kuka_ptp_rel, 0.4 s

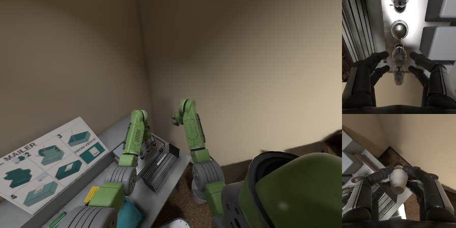R joints 9 -9 75 53 144 110 -123, 624 -281 290, 47 -7 -88, -19 -98 -2, 17, tips 19 -17 145, 18 16 145, -18 16 145, -18 -18 145. L joints -23 44 2 60 133 131 9, 607 -28 180, 1 -2 -100, 83 56 0, 45, tips 19 31 146, 18 -30 147, -18 -30 146, -18 31 147. Torso joints 815. Base. Camera 114 -30 869, 70 -26 -67, -34 -94 0

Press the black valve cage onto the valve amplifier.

R: PTP_REL {A1 0.00, A2 -0.10, A3 0.07, A4 0.08, A5 -0.03, A6 0.05, A7 -0.03}
R: GRIP(2.6)
L: PTP_REL {A1 -4.39, A2 -18.58, A3 12.30, A4 22.65, A5 -10.48, A6 14.72, A7 -5.93}
L: GRIP(29.9)
L: SET_thumb({thumb_x 0.0, thumb_y -6.6, thumb_z -0.2})
L: SET_index({index_x 0.0, index_y 5.9, index_z -0.2})
L: SET_middle({middle_x 0.0, middle_y 6.1, middle_z -0.2})
L: SET_ring({ring_x 0.0, ring_y -6.4, ring_z -0.1})
